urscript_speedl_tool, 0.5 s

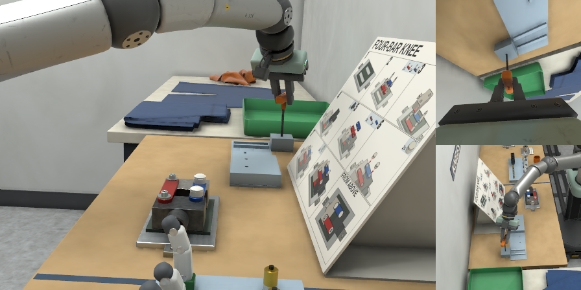R 155 161 1068, 23 81 54, -92 0 40, 17. Camera 282, 1 25 97, 100 -4 0

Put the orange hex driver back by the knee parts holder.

speedl(in_tool([0.021, 0.001, 0.030, 0.00, 0.00, 0.00]), a=5)
rq_move(238)
